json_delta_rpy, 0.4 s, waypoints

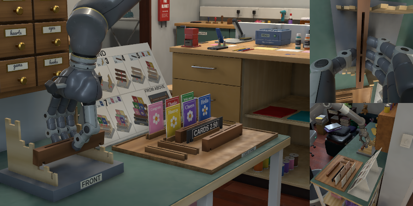R 713 219 106, 19 1 -98, 93 -33 18, 14, tips 0 -20 175, 30 17 177, 0 17 177, -30 17 178. Base. Camera 174 1230 448, 30 -93 -22, -95 -31 0

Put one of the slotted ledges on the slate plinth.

{"arm": {"position": {"x": -0.6, "y": 0.8, "z": -9.9}, "rotation": {"roll": 0.2, "pitch": 0.6, "yaw": 0.0}, "grip": 0.00, "thumb": {"thumb_x": 0.0, "thumb_y": 19.5, "thumb_z": -8.4}, "index": {"index_x": 0.0, "index_y": -8.4, "index_z": -3.4}, "middle": {"middle_x": 0.0, "middle_y": -8.6, "middle_z": -3.5}, "ring": {"ring_x": 0.0, "ring_y": -9.5, "ring_z": -3.8}}, "base": {"forward": 0.0, "left": 0.0, "turn_left": -0.1}}
